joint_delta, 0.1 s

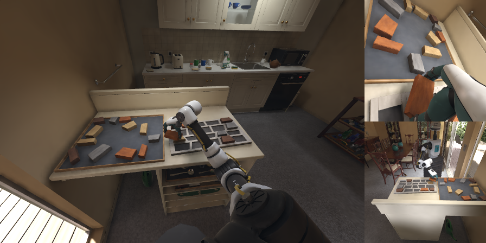R joints 26 35 107 48 -91 -10, 520 -345 965, 0 -1 -100, 91 41 0, 82, tips 15 -1 125, 24 95 126, 6 98 125, -10 42 56, -22 41 51. Torso joints 348. Base. Head -38 36. Camera 79 -59 1463, 62 -49 -61, -61 -79 2

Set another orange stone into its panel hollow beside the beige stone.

R460611513697528386485t502547495i499477501m499475498r500500500l501500501 B500500500 E501500
